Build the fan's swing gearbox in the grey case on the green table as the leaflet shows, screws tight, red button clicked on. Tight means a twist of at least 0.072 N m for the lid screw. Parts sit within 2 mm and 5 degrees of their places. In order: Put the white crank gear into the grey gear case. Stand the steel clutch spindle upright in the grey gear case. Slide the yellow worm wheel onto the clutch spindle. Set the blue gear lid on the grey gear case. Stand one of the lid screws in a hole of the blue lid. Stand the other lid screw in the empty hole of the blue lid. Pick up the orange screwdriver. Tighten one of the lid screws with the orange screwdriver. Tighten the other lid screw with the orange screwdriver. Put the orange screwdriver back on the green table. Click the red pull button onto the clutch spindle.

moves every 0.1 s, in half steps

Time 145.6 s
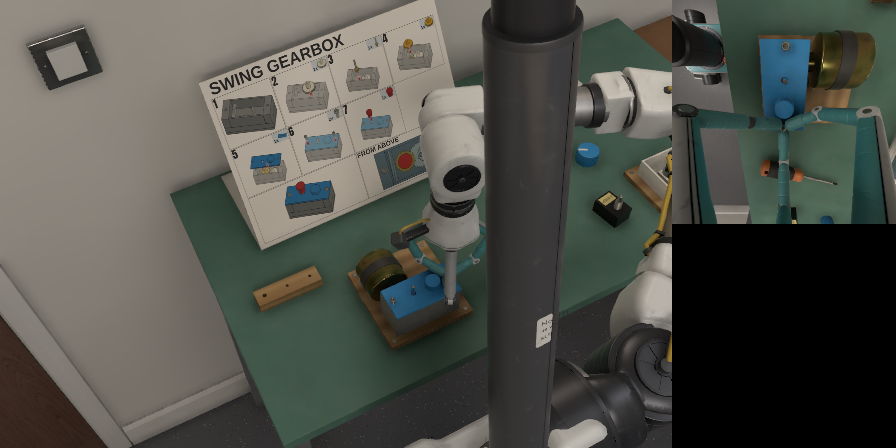C552 R525752412500600500507500600006t500490666i507504665m492505665e611685430

R504494500i500500501m500500501
R504494500t500500501
R504496500
R503496501t500499500i501500500
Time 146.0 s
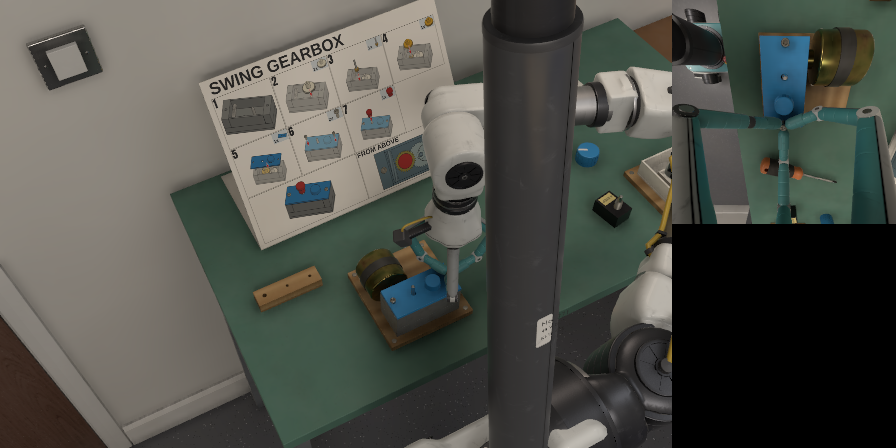C552 R526751413500600500507500600007t500490667i508505667m491505667e612685430

R500498500m500501500
R499500496m499501500
R495500493t500501500
R495502493t500499501i501501501
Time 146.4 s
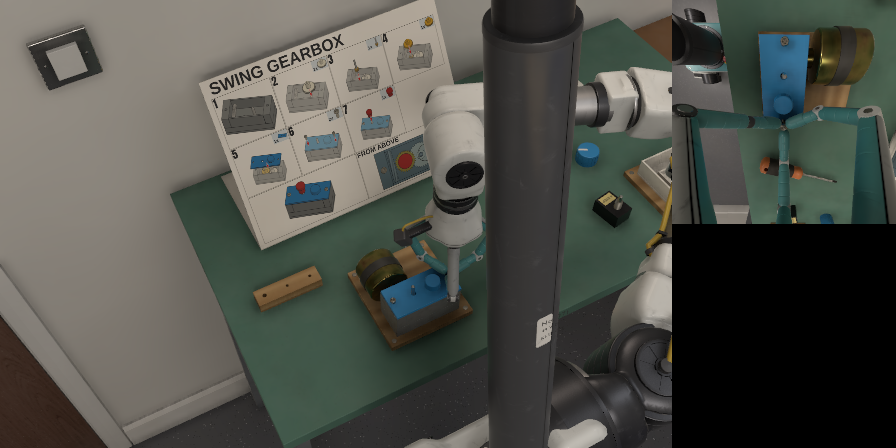C552 R526752413500600500507500600009t500489666i509505667m490506667e612686430

R495502493
R496502495
Ri501501500m499500501
hold
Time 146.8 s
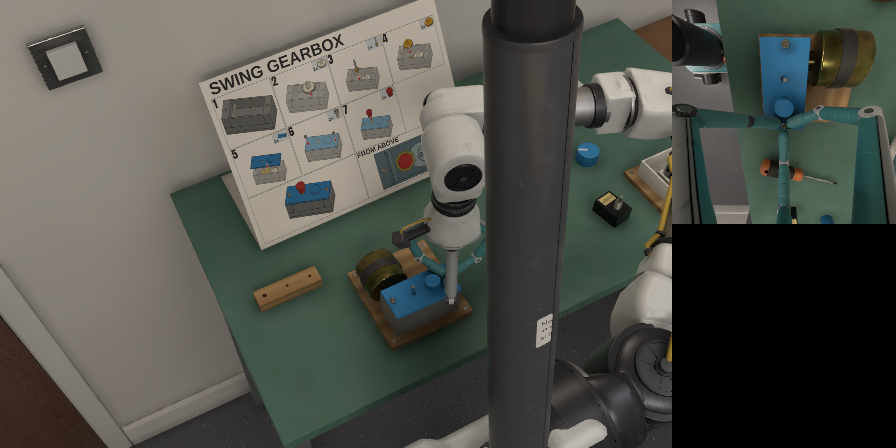C552 R525752412500600500507500600011t500488667i510506667m490506667e611686430

R499500498
hold
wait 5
Rt500497500i502501500m498502500
hold
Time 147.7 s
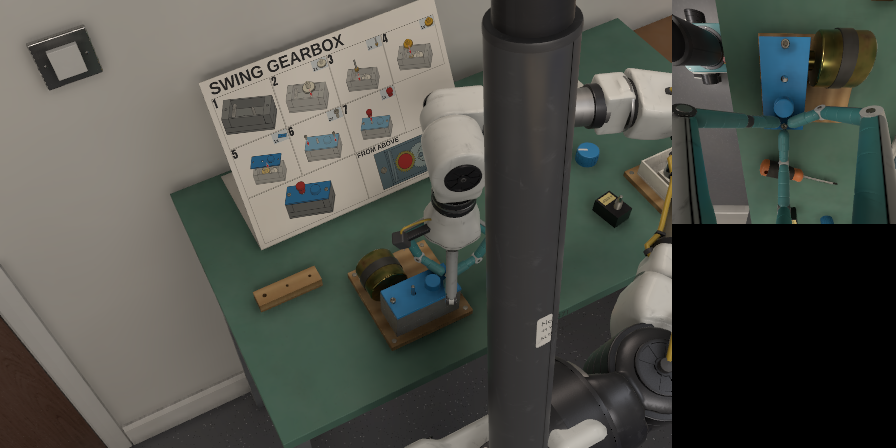C552 R525753412500600500507500600014t500486667i511507667m488507668e611686430

Ri502501500m498501500
hold
R499496496
Re507494495
R499488496
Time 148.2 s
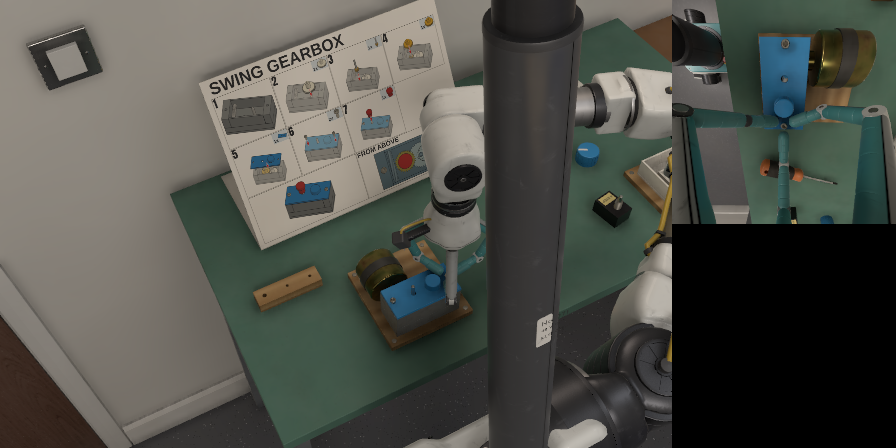C552 R525752412500600500507500600017t500485667i513507667m487507668e611686430

R499472496
R499460496
R499454498
R499462498
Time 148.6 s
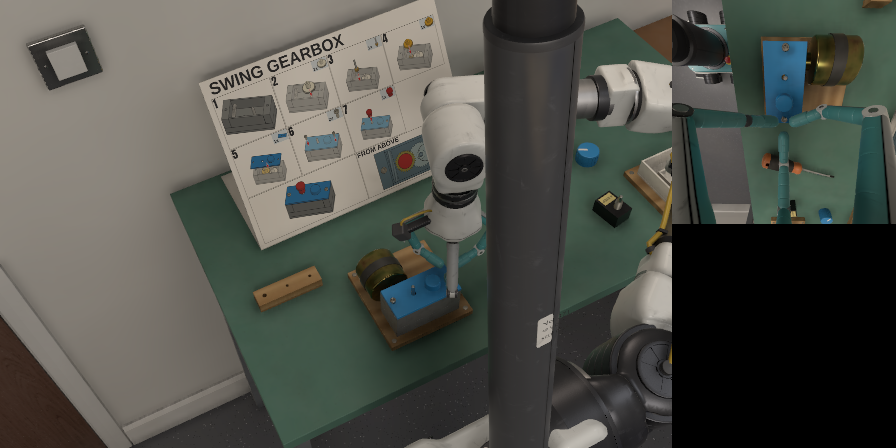C552 R525747412500600500507500600017t500485667i513507667m487507668e611683429

hold
R499488498
hold
hold
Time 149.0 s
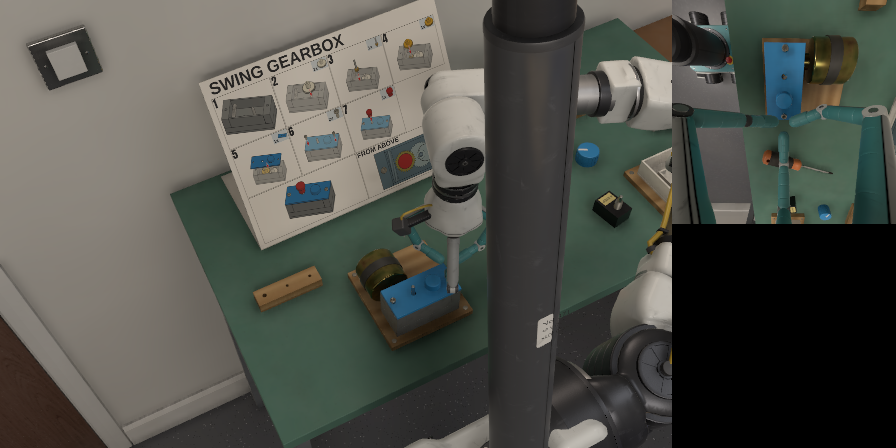C552 R525745412500600500507500600017t500485667i513507667m487507668e611682429

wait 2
R499494496
R499486496503500501500e506508498
R499474496e504510499
R499462496e503502497
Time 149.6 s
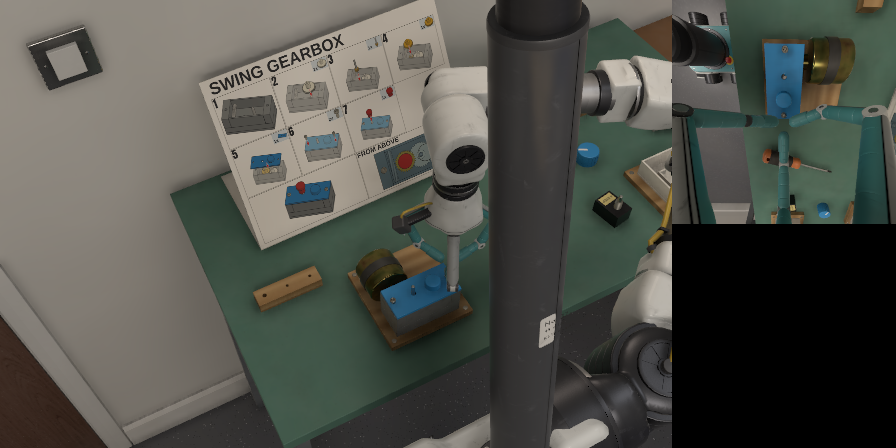C552 R525743412500600501507499600017t500485667i513507667m487507668e611682429

R500452496e504494494
R499440496e501482491
R500432496e502474489
R499432496e502466489
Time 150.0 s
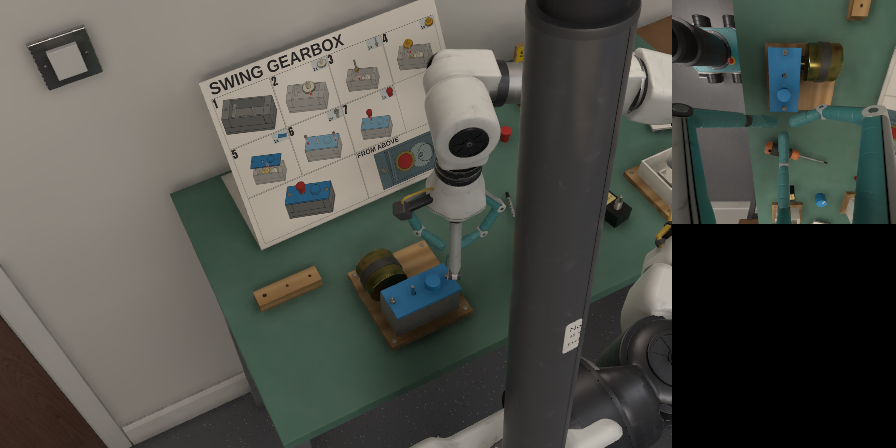C552 R525734412499600501507499600017t500485667i513507667m487507668e610680428

R499436498e504464488
R497440499e504462488
R499438498e504460488
R499438496e504458488
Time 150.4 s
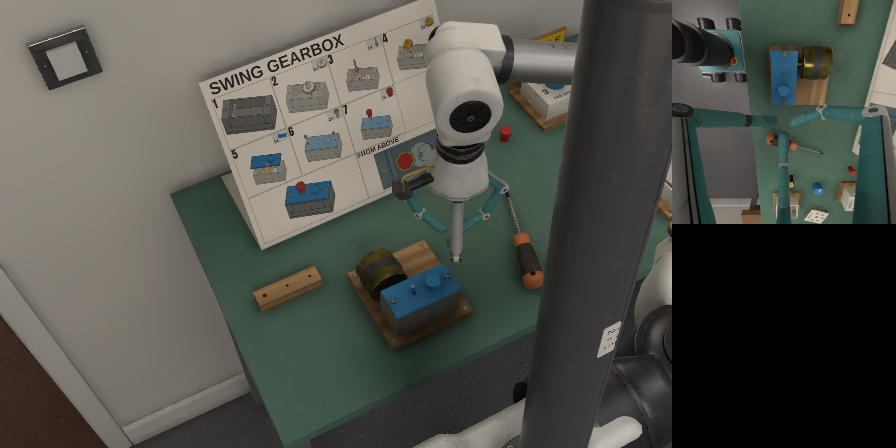C552 R525724412500600501507499600017t500485667i513507667m487507668e610673427

R499438496e506458489
R497442497e505458490
R499442498e505458490
R499442498e505456490
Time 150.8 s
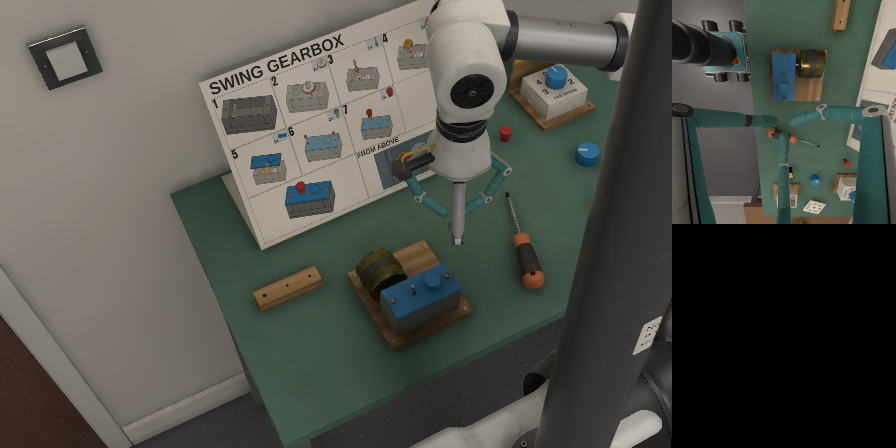C552 R525715412500600501507499600017t500485667i513507667m487507668e609666426

R499438496e503454490
R497438497e505454491
R497438497e503454492
R499438498e503454492
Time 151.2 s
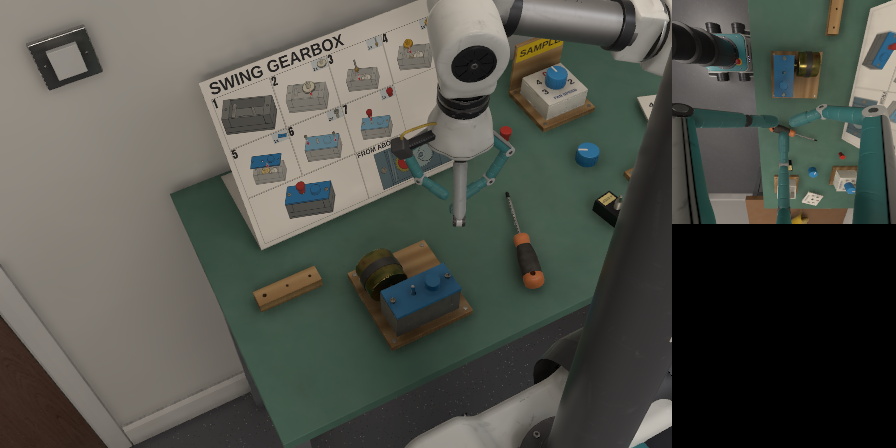C552 R525705412500600501507499600017t500485667i513507667m487507668e609658425

R499436498e503454492
R499438498e504456494
R499438496e502458495
R499442496e500460496
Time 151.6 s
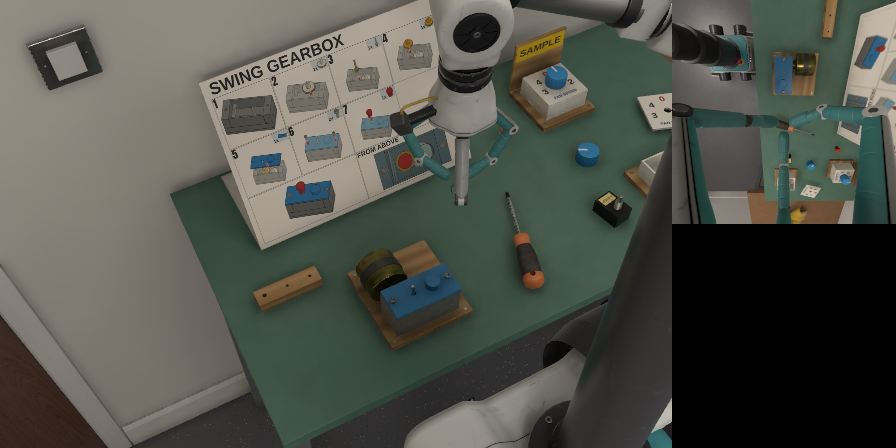C552 R525696412500600501507499600017t500485667i513507667m487507668e608651424

R499448498e502462495
R497458499e503472497
R499470496e503486497
Re501498497
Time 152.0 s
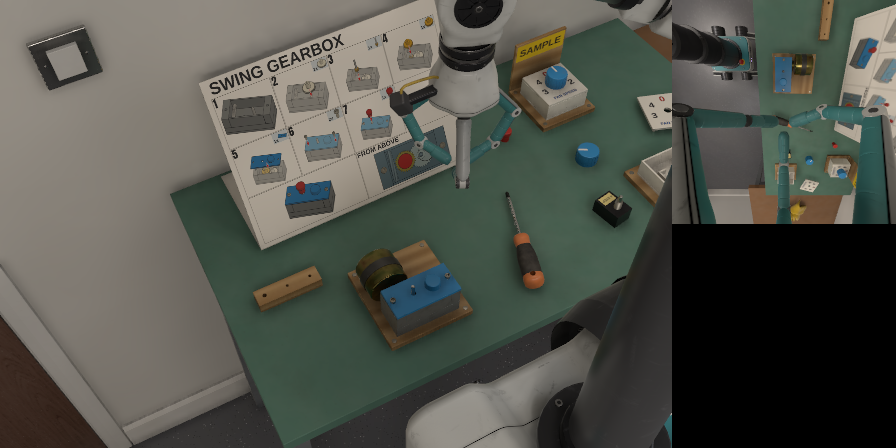C552 R525689412500600501507499600017t500485667i513507667m487507668e607646424

hold
hold
hold
hold
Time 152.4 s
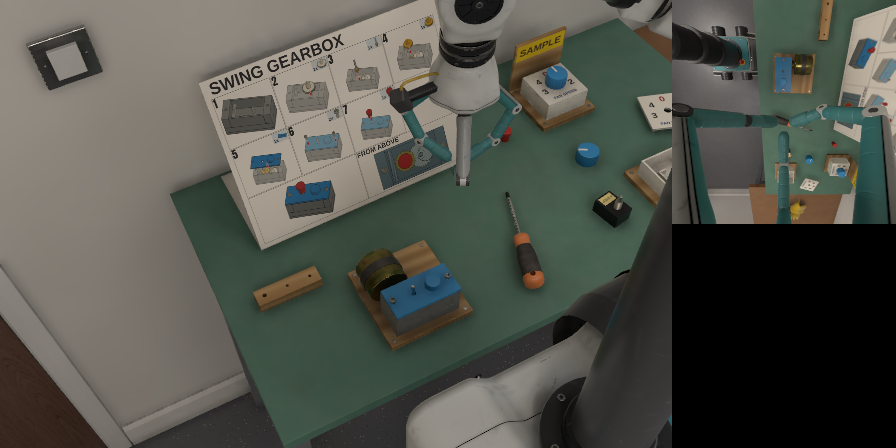C552 R525688412500600501507499600017t500485667i513507667m487507668e607646424

B498495500
B492485500
R504498499498500501500 B485472500
R513498499 B479460500
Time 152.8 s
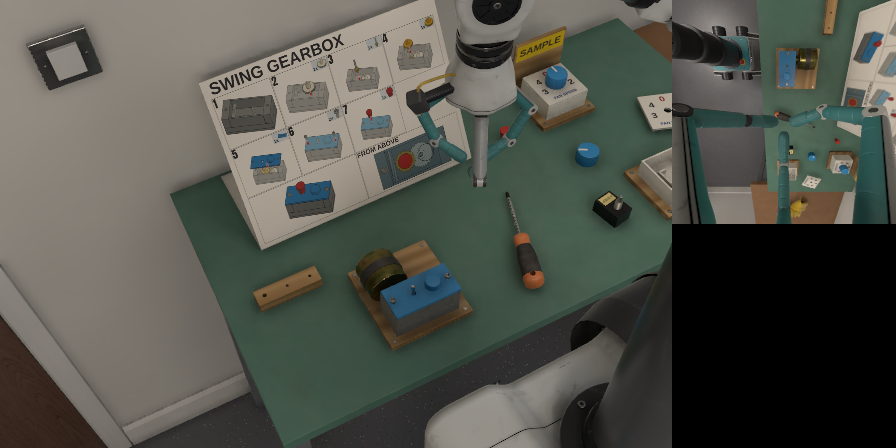C552 R532688411501600501507499600017t500485667i513507667m487507668e615646423

B476451500
B474448500
B474450500
B476456500
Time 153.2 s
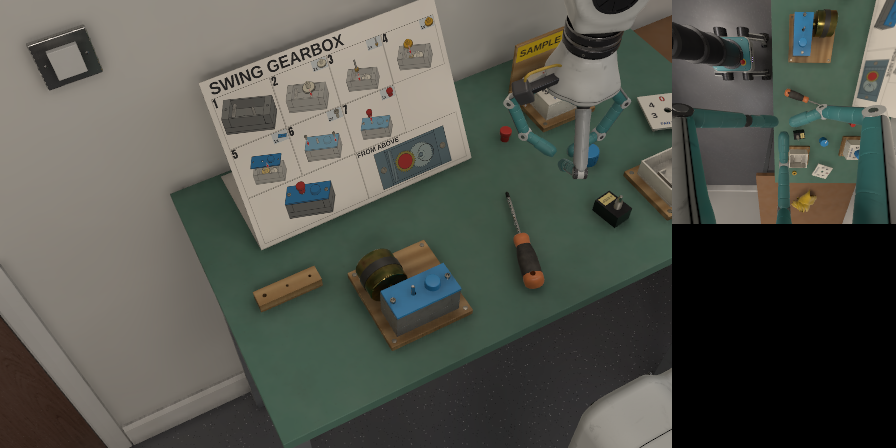C552 R561688412499600500507500600017t500485667i513507667m487507668e640646423

B481465500
B487476500
B493489499
hold
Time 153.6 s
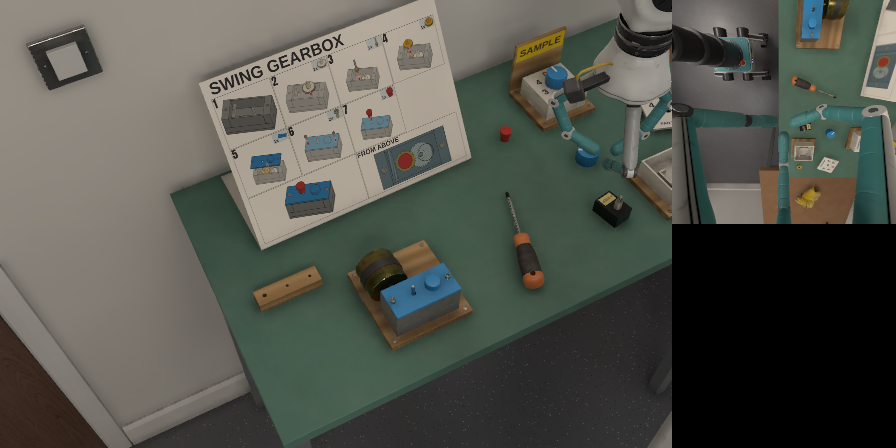C552 R571688412499600500507500600017t500485667i513507667m487507668e650646424

hold
hold
hold
hold
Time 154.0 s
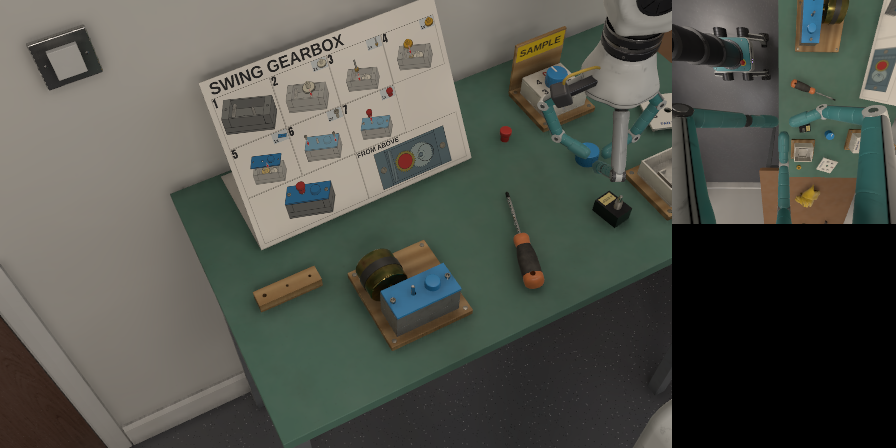C552 R568688411500600500507500600017t500485667i513507667m487507668e650646423

hold
hold
hold
hold
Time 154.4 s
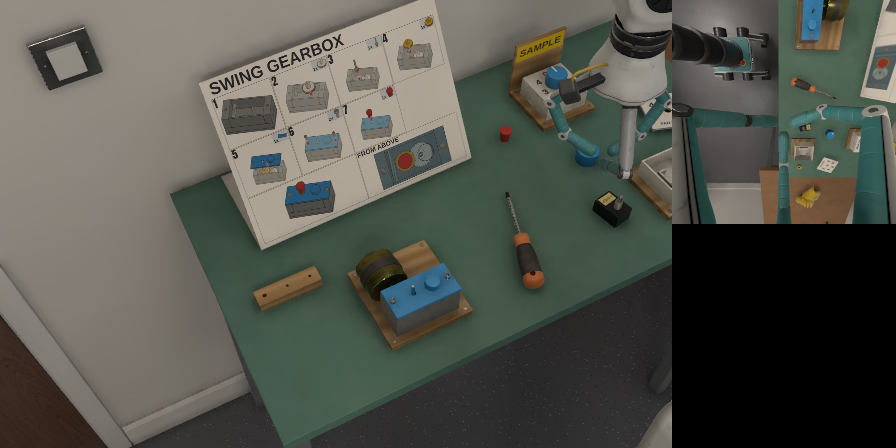C552 R570688411500600500507500600017t500485667i513507667m487507668e652646423

hold
hold
hold
hold
Rt500498502i502501502m499501502
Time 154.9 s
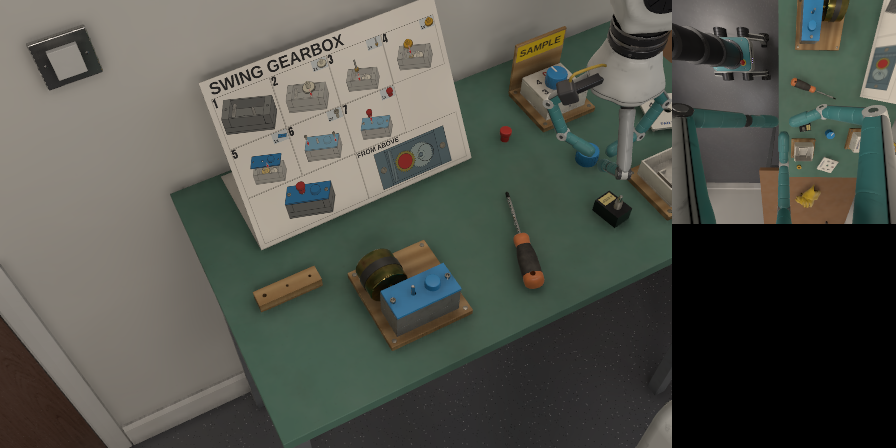C552 R569688411500600500507500600017t500485667i513507667m487507668e651646423

Rt500484516i513507516m488507516
Rt500456530i537521530m463521530
Rt500438528i556533528m443533528
Rt500441514i549528515m451529515
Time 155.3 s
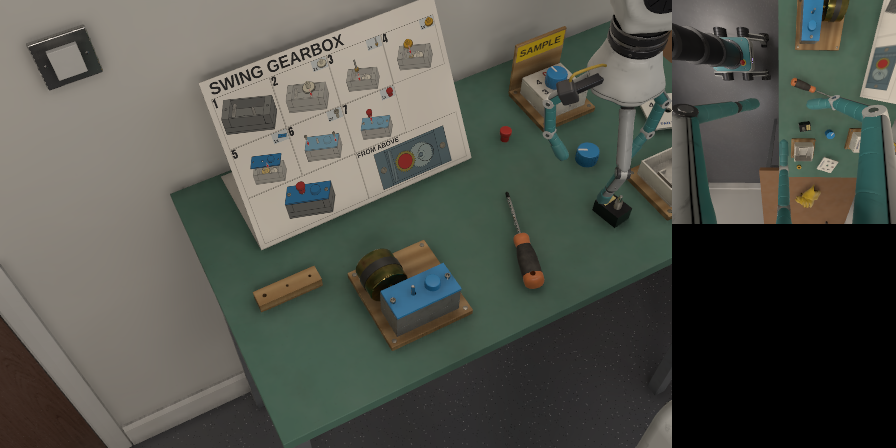C552 R569688411500600500507500600104t500440698i550529698m450529698e651646423

Ri528516502m471517502
Rt500485499i515508499m486508499
Rm493504499
hold
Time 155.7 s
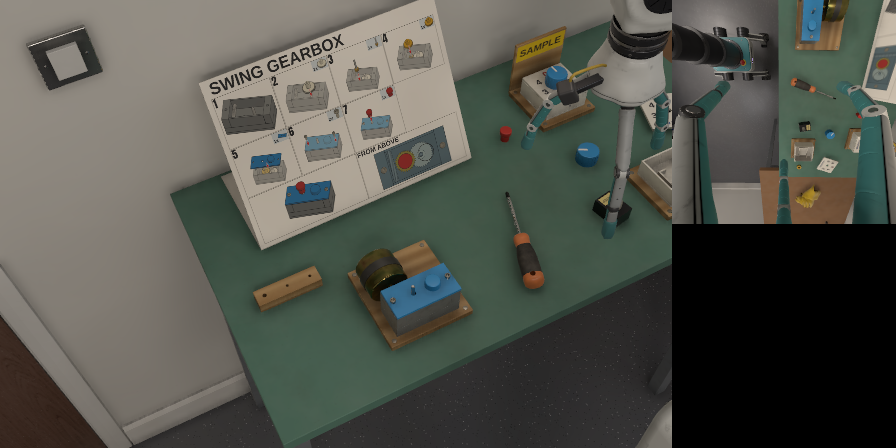C552 R569688411500600500507500600175t500404700i583548700m417548700e651646423

R497506499501494497500t500504500i495497500m504497500
R493528503503482492500t500510500i489494500m510494500e496496501
R488550507508470486500t500511500e487488505
R482566509511460483500t500511499i491495499m509495499e477472507
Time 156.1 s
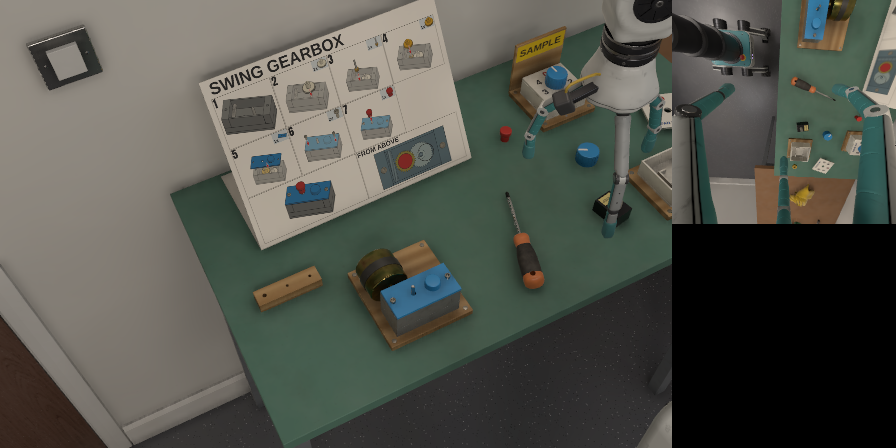C552 R569692412503600502499498600158t500414700i574542700m426543700e650645423

R481572512514456482500t500511499i491495499m509495499e473464508
R481576512516452481500t500511500i490495500m510495500e469462508
R483578511517452483500t500513500i489494500m511494500e471466507
R485580510517452483500t500513500i489494500m511494500e469480508
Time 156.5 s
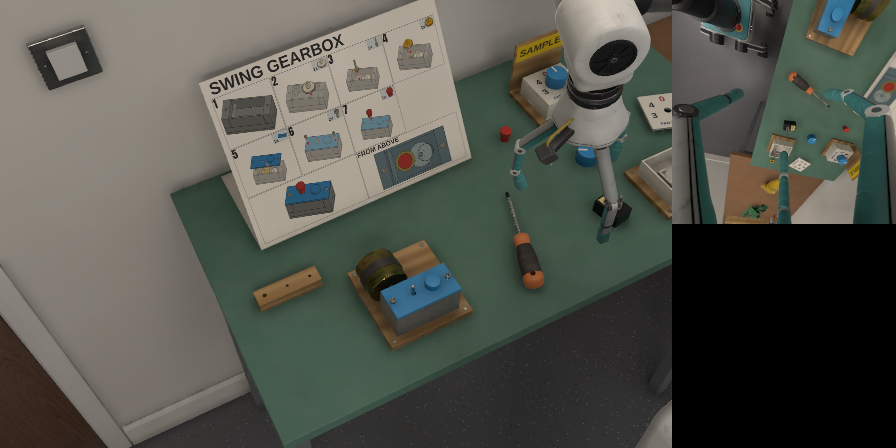C552 R567704415512599512474492596130t500428700i562536700m438536700e644639425

R485580510519452484500t500512500i490494500m510494500e467500509
R485580510520452486500t500512500i490494500m510494500
R485580510521450488500t500512500i489494500m511494500
R487580510522452489500t500512500i490494500m510494500
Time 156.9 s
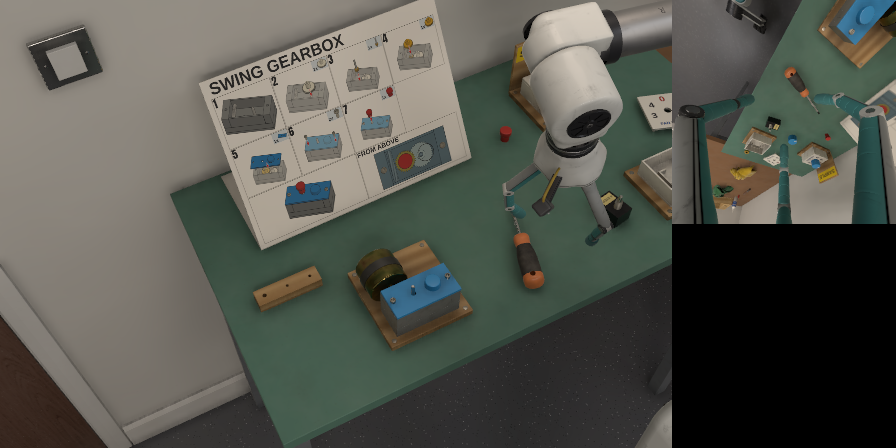C552 R565717418516595526448486584098t500445699i548528699m451528699e637640427

R487580510524452491500t500512500i490494500m510494500
R488580509525452492500t500512500i490494500m510494500
R489580511526450494500t500512500i490494500m510494500
R489580511524450495500t500501500i499499500m501499500
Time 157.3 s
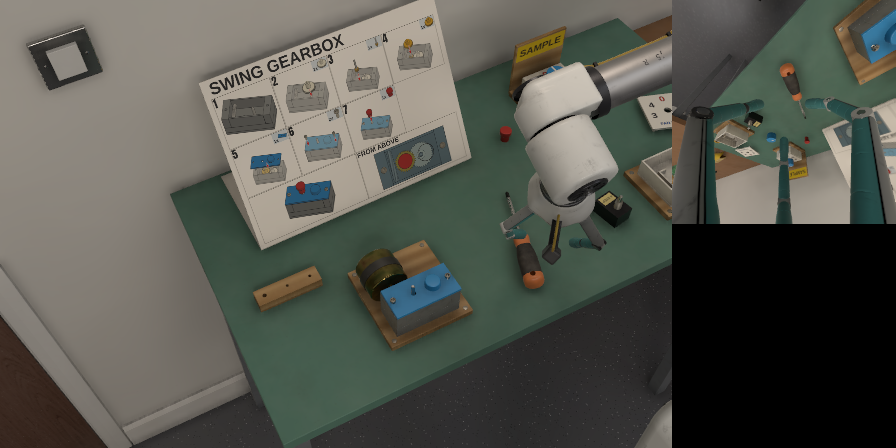C552 R562730422511590542427479565068t500461699i536521699m464521699e633645427

R491580510525452497500t500507499i491495499m509495499
R491580510523452499500t500503500i497498500m503498500
R492576507522458500500i496498500m504498500
R495568504515470500500t500505499i494497499m506496499
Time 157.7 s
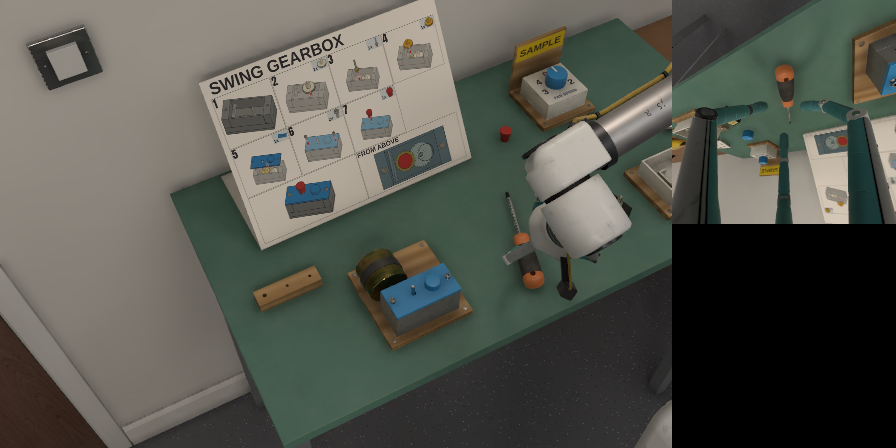C552 R560743425500584554413473541057t500465699i531518699m469518699e632650427

R496554500t500501500i499500500m501500500
R497536499t500499500
R497520499t500497501m497501501
R499508498
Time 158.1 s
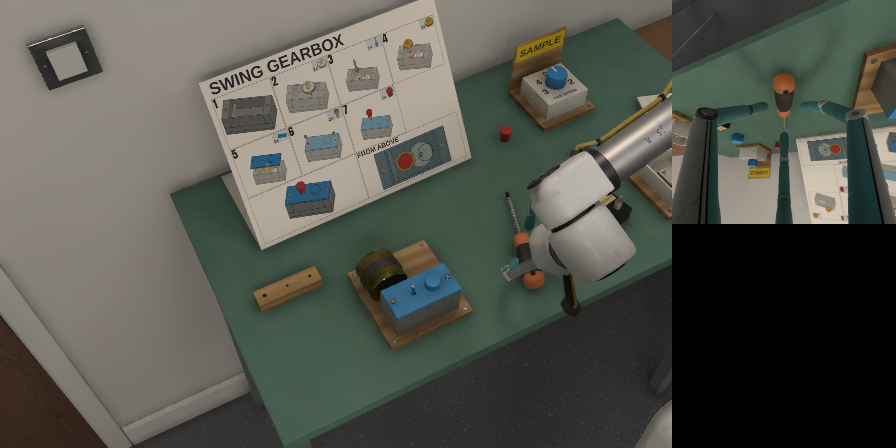C552 R560750426496582557410472534055t500466699i529517699m471517699e631654427

hold
hold
hold
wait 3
R499510496500502500500
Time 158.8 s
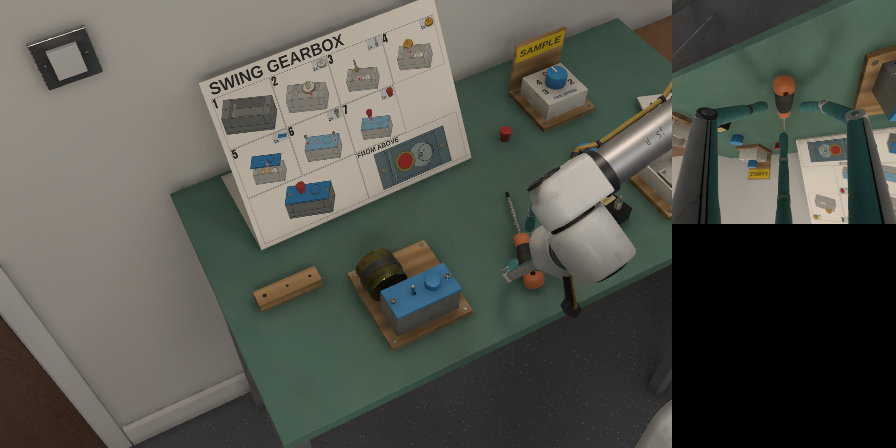C552 R560751425495582557410471534056t500465699i529517699m470517700e631654427

R499522496
R499532496
R499534498
R499536498
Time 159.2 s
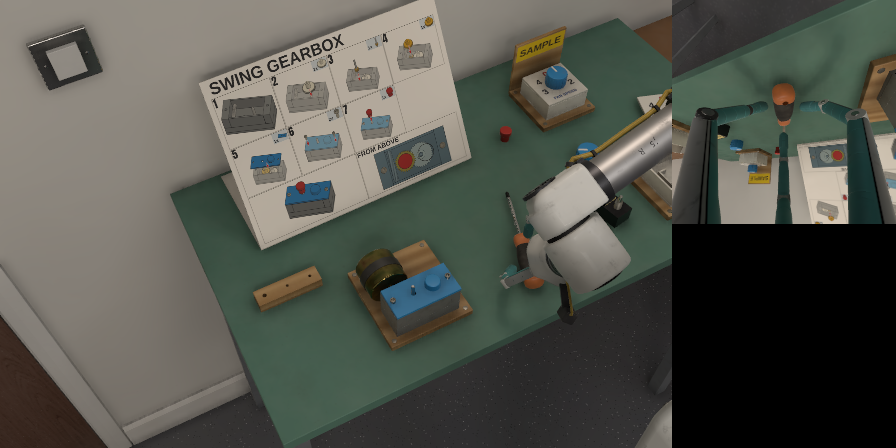C552 R560756425496582557411472535056t500465699i529517699m470517700e630657427

R500534496
R499524498
hold
hold
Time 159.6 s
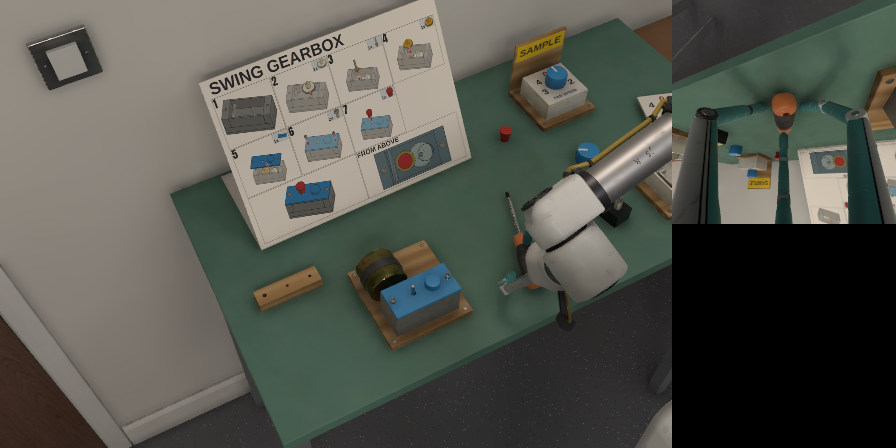C552 R560759425496582557411472535056t500466699i529517699m470517700e629659426

hold
Rt500502500i498499500m503499500
Rt500508500i493496500m508496500
Rt500511500i490494500m511494500
Rt500511500i490494500m511494500
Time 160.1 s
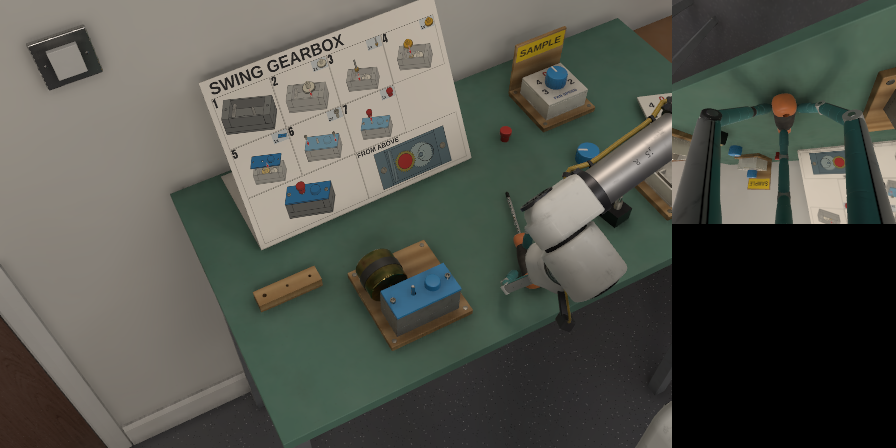C552 R560760425496582557411472535041t500473699i523514699m476514700e629660426

Rt500500499i499499500m503498499
Rt500502498i496497498m508495497
Rt500503498i495497497m509495496
Rt500506499i494496498
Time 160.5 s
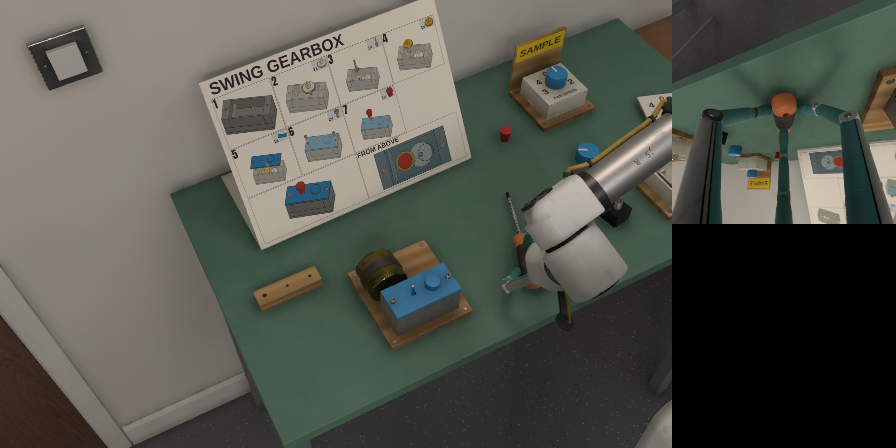C552 R560760426496582557411471535036t500475698i520512698m477513699e629660426

Rt500506500i494496499m510495498
Rt500507499m510494498
R499498496t500506499i493496498
hold
R499496496
R499482498t500505499i495497499m509495498
R497464499t500503499i497497499m508496498
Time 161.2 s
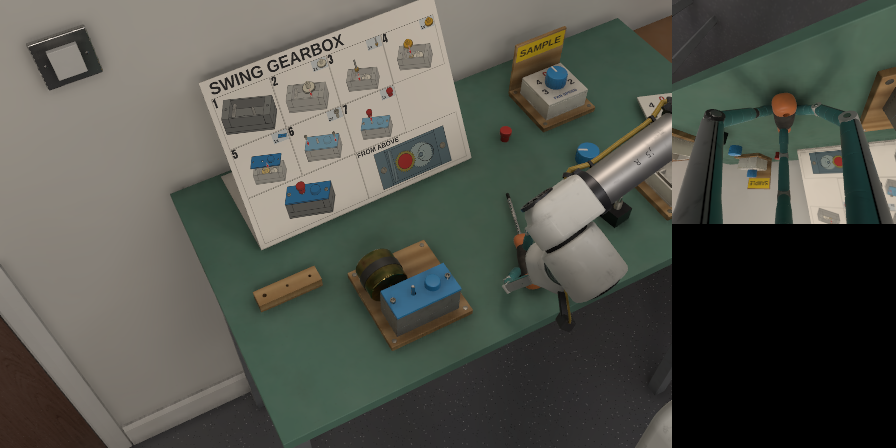C552 R560759425496582557411471534035t500476699i520512699m478512699e629659426

R497448503m506497499
R497438508t500504499i496497498m504497499
R498428516i495496498m501498500
R499420524
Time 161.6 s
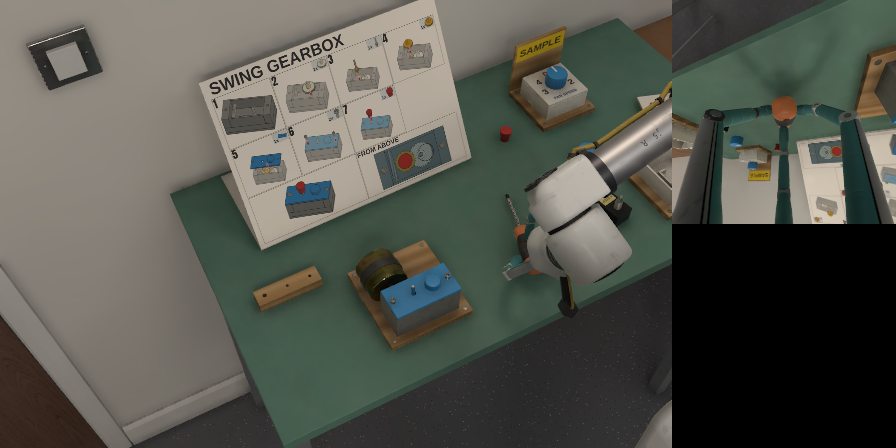C552 R559751427496582557411471534032t500476699i520512699m482510699e631654427

R497412537496500500500t500503499i497496499m503499499
R494408552494502500500t500502500i499497500m502500500
R493410565491502499500
R492416574489500500500t500504500i496496499m502499500
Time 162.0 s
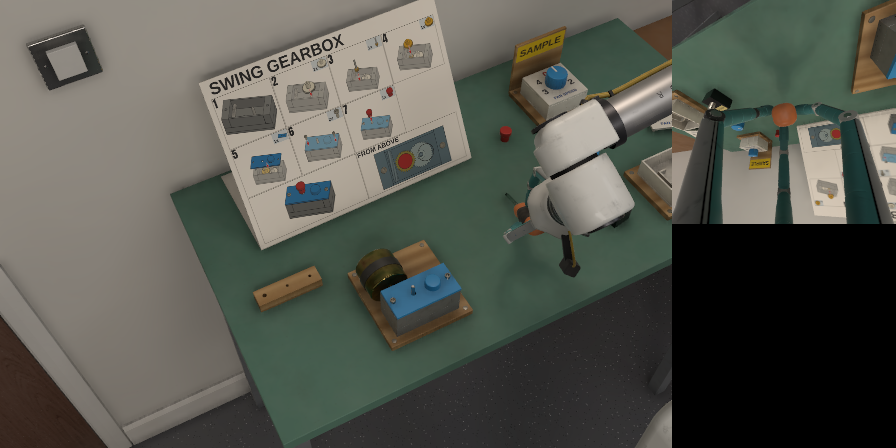C552 R559737434496584555411473536031t500476699i521512699m483509698e638644427

R493430569489500500500t500505499i493495498m503498499
R495444558491500499500t500504499i494496498m502499499
R497464537i495496499m501500500
R497476520
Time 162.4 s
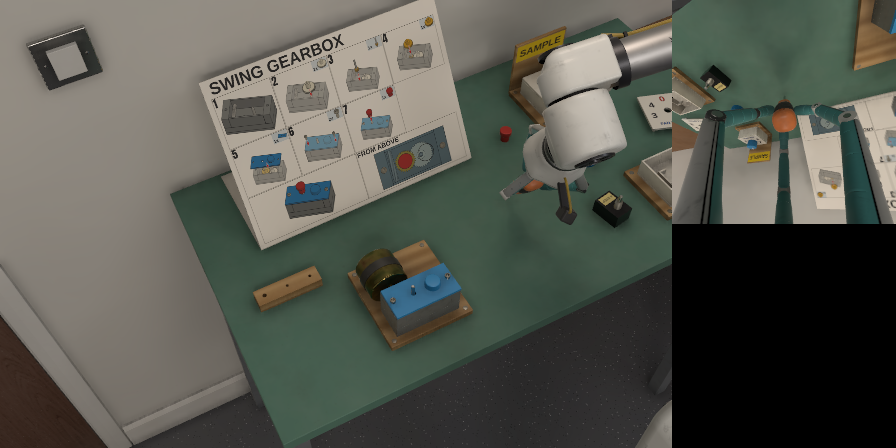C552 R558728444497586550411475537028t500477699i519512699m486508698e643638425

R497488508i496495499
hold
hold
hold
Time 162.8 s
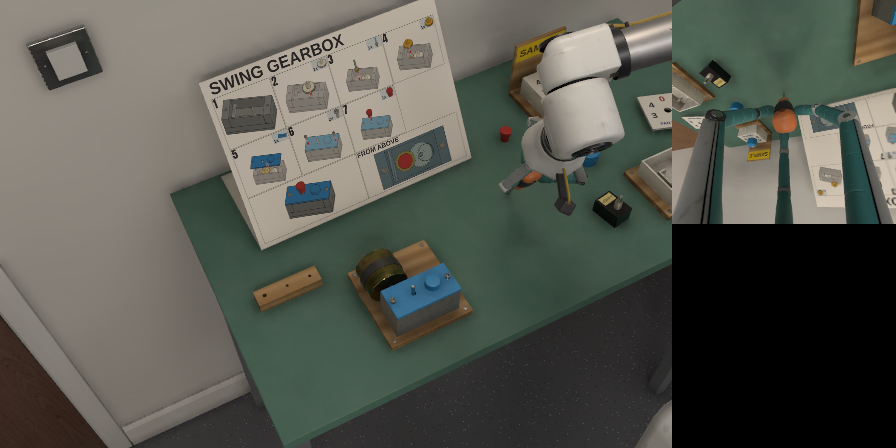C552 R558727445497587550411475537029t500477699i520512699m486509698e643637425

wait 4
R498470494498500501500t500507498i491492497m505497498
R489444487496500500500t500512497i485489495m511494496
R463422467485498500500t500514496i483488493m512493495
R437416443471496498500t500517495i479486492m514491494
